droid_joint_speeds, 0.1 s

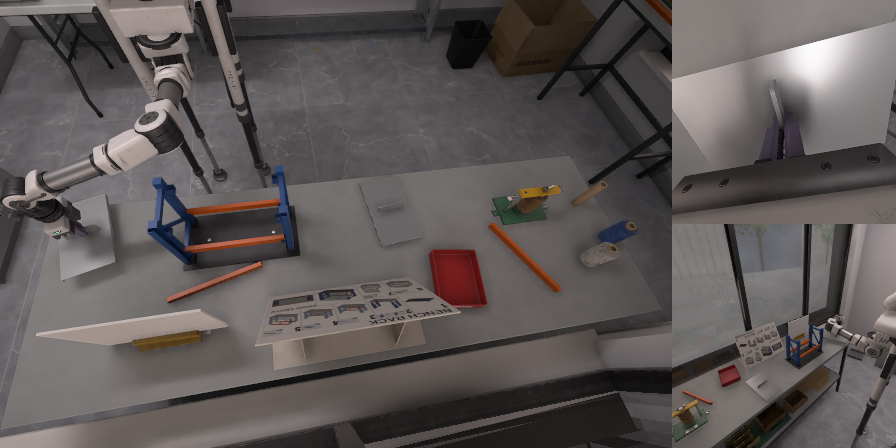R joints -6 102 100 87 78 81 -2, 701 -341 71, 1 0 -100, -97 -23 -1, 4. Torso joints 688. Base. Camera 1233 310 981, -42 13 -90, 20 98 5

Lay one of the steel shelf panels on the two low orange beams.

[-0.42, 0.29, -0.14, 0.92, -0.13, -0.10, -1.01, 1.00, 0.003, 0.000, 0.000, 0.00]
